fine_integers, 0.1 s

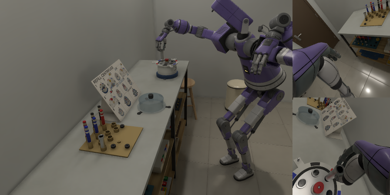R 461 -532 238, 0 1 -100, 94 33 1, 22, tips 15 28 124, 24 65 125, 6 65 125, -11 43 56. L 330 400 340, 0 0 -100, -92 -39 0, 96, tips 15 12 123, 21 -106 124, 4 -106 125, -13 -107 122. Base. Camera 1133 1194 731, -25 -86 -45, -95 31 -7
46122,-53194,23841,-18130,-25628,-179,2224,1493,2795,12367,2355,6537,12528,582,6502,12495,-1075,4334,5557,33009,39974,34050,26171,-17353,13,9600,1508,1200,12309,2107,-10567,12423,400,-10621,12529,-1251,-10689,12155,0,0,0

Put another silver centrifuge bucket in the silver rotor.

44630,-56953,22502,-18580,-25376,-2,772,1734,4980,11614,2188,5381,12144,570,5449,12098,-1026,4288,5596,33024,39987,34042,26176,-17353,0,9600,1508,1200,12309,2107,-10567,12423,400,-10621,12529,-1251,-10689,12155,5,6,2
